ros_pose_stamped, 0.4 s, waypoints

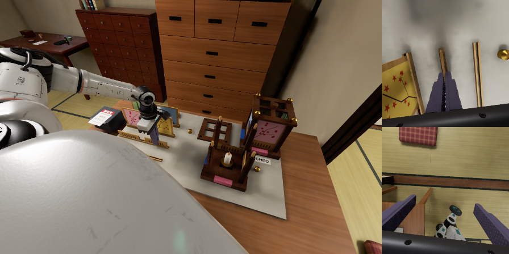R 400 -570 501, 0 0 -100, -91 -41 0, 128. L 342 529 41, 0 0 -100, -88 -48 0, 3. Base. Head 46 45. Camera 126 59 623, 49 52 -70, 73 -69 0
right_pose: {position: {x: 0.4002, y: -0.5703, z: 0.5009}, orientation: {x: 0.839, y: -0.544, z: 0.001, w: 0.001}}
right_gripper: {position: 0.1280}
left_pose: {position: {x: 0.3422, y: 0.5289, z: 0.0409}, orientation: {x: 0.860, y: -0.511, z: 0.001, w: 0.000}}
left_gripper: {position: 0.0028}
base: {forward: 0.0000, left: 0.0000, turn_left: 0.000}
head: {pan: 0.811, tilt: 0.780}

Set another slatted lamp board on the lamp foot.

right_pose: {position: {x: 0.4005, y: -0.5703, z: 0.5011}, orientation: {x: 0.840, y: -0.543, z: 0.002, w: 0.002}}
left_pose: {position: {x: 0.3512, y: 0.5099, z: 0.0937}, orientation: {x: 0.891, y: -0.454, z: 0.002, w: 0.000}}
left_gripper: {position: 0.0000}
head: {pan: 0.808, tilt: 0.780}
